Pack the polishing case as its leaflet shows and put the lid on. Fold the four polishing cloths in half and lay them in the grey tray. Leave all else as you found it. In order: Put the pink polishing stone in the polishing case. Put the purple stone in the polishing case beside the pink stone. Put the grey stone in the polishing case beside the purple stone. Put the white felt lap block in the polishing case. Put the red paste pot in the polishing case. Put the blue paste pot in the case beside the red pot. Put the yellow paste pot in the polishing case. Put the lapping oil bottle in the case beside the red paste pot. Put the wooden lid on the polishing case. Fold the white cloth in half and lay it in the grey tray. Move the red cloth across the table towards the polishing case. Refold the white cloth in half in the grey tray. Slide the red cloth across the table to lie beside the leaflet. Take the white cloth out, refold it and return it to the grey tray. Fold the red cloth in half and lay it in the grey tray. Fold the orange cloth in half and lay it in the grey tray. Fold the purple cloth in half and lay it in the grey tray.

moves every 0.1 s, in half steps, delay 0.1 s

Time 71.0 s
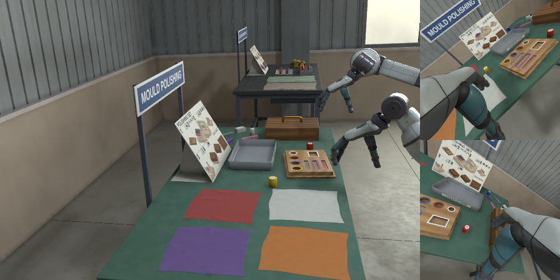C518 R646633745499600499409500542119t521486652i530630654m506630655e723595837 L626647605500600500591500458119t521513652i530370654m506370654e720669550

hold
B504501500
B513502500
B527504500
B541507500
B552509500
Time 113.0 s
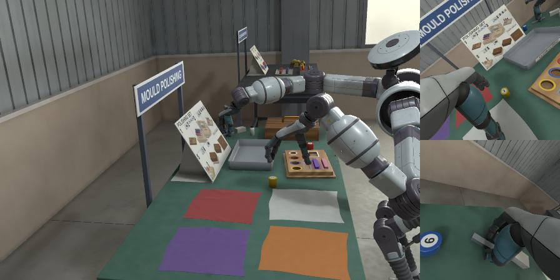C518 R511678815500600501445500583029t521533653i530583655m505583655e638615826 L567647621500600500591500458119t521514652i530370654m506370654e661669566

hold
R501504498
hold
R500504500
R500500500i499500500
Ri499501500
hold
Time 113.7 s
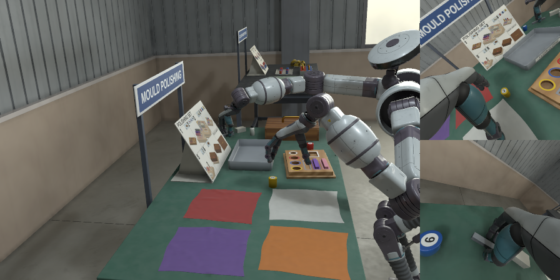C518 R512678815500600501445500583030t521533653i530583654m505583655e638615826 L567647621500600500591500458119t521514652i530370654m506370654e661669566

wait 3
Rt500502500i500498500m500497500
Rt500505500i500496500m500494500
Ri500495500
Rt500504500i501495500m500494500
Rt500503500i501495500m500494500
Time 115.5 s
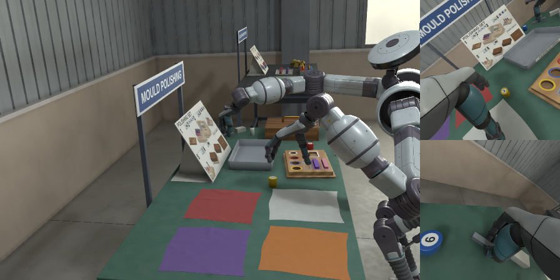C518 R512678815500600501445500583011t522541653i529572654m506571655e638615826 L567647621500600500591500458119t521514652i530370654m506370654e661669566

hold
R500494500
R500484500
R500470500
R500458500
R502444501
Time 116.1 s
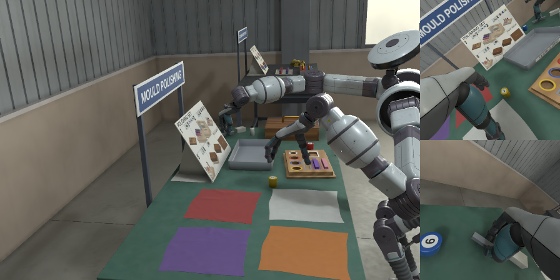C518 R512675815500600501445500583011t522541653i530572654m506572655e638614826 L566647621500600500591500458119t521514652i530370654m506370654e661669566

R503434500
R506424492e504458498
R514422480500498500500e506454502
R525430457500492500500e512458511
R540454435500488500500e520466521
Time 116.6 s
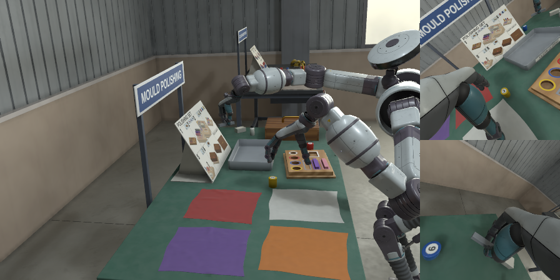C518 R513659813500600500444499583011t522541653i530572654m506572655e639605826 L566647621500600500591500458119t521514652i530370654m506370654e661669566

R548474421498486499500
R552492415498484499500
R554504413500484497500
R552504412500484497500e509488511
R551502409498484499500t501514496m500493497e508486506
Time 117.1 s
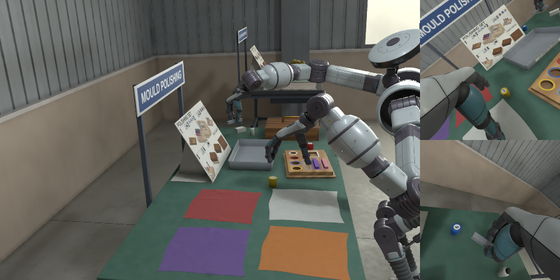C518 R525653794499600501435499576011t522541653i530572654m506572655e644601832 L567647621500600500591500458119t521514652i530370654m506370654e662668566

R553500410498484499500e503492502
R555500411498484499500e502496501
R551500413500484497500e501494498
R552500412500482497500e497490493 Le503496500
R552502412498484499500e494494488
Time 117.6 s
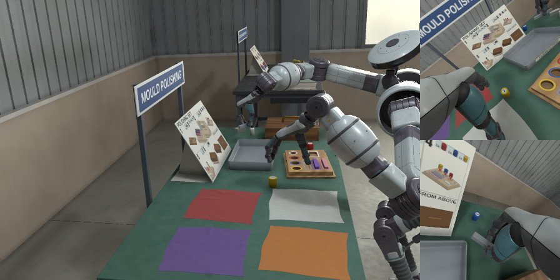C518 R538653772499600501425499566011t522541653i530572654m506571655e645598832 L566647621500600500591500458119t521514652i530370654m506370654e661669566

R553504410498484499500e494496488
R552500412498484499500e491494484
R552498412500484497500e489488478
R550502418500484497500
R531500446
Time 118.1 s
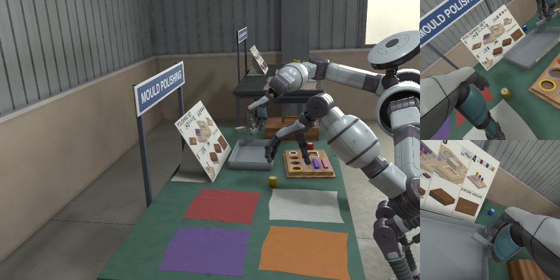C518 R551653750500600500416499555011t522541653i530572654m506571655e643596829 L566647621500600500591500458119t521514652i530370654m506370654e661669566

R510500478
hold
hold
R502500501
R513500482500496500500
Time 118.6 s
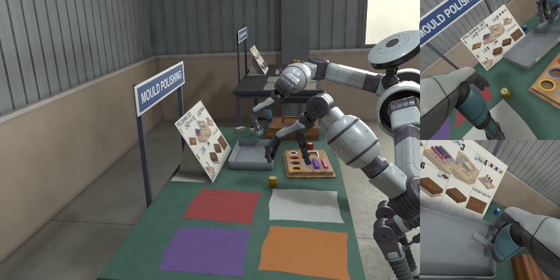C518 R555653743500600500414500551011t522541653i530572654m506571655e642596827 L566647621500600500591500458119t521514652i530370654m506370654e661669566

R531500449500490500500
R546500420500486500500e487492474
R553500410500484500500e484490467
R552500412500484500500e481490460
R551502413500484500500e481494460
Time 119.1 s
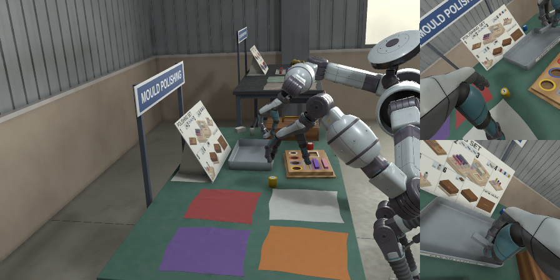C518 R562653730500600500410500544011t522541653i530572654m506571655e639595822 L566647621500600500591500458119t521514652i530370654m506370654e661668566

R551500413500484500500e481494457
R552502412498484499500e480496455
R553498410498482499500e482492453
R552498412498484499500
R552500415500484500500
